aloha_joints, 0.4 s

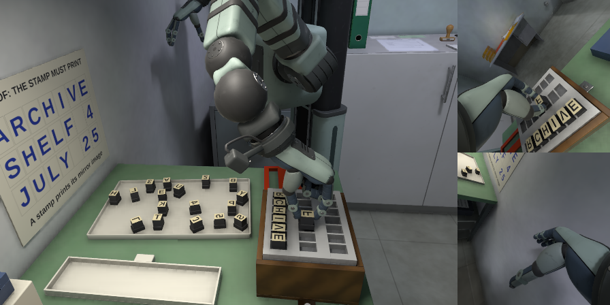R joints 170 41 89 142 80 -41 14, 282 -139 251, 0 0 -100, 100 0 0, 81, tips 13 -10 103, 18 89 104, 3 90 105, -11 90 102. L joints 138 8 -51 96 17 -58 90, 305 570 106, 1 0 -100, 87 -49 1, 6, tips 13 -26 104, 13 -53 106, 6 -38 53, -8 -36 47. Torso joints 606. Base. Camera 547 906 425, -30 -83 -47, -93 37 -5
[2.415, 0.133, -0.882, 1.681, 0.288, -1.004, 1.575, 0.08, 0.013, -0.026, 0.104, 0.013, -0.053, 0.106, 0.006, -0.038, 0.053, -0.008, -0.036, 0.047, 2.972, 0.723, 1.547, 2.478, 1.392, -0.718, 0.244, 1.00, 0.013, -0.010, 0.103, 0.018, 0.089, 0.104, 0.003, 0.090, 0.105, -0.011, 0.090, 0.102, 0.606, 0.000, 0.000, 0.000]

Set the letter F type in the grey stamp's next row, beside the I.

[2.393, 0.124, -0.882, 1.674, 0.294, -1.022, 1.568, 0.00, 0.015, -0.037, 0.101, 0.015, -0.041, 0.102, 0.006, -0.038, 0.053, -0.008, -0.036, 0.047, 2.973, 0.724, 1.547, 2.478, 1.392, -0.718, 0.244, 1.00, 0.013, -0.010, 0.103, 0.018, 0.089, 0.104, 0.003, 0.090, 0.105, -0.011, 0.090, 0.102, 0.606, 0.000, 0.000, 0.000]
